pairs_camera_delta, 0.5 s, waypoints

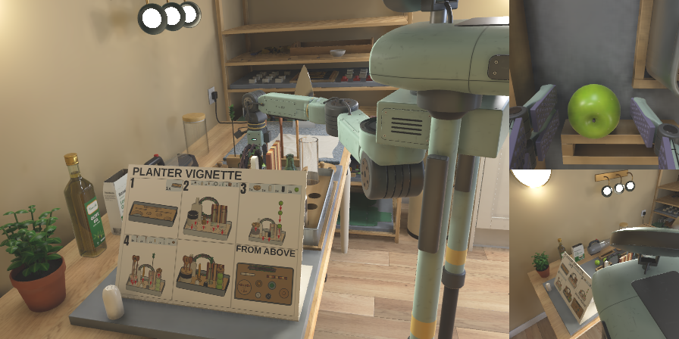R 18 -9 1568, 7 93 37, -26 37 -89, 72. Base. Camera 625, -7 -93 -37

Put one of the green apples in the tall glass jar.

position x=+0 y=+1 z=+0 rotation rx=+0.0 ry=+0.0 rz=+0.0 grip=-37 | base forward=+0 left=+0 turn_left=+0.0
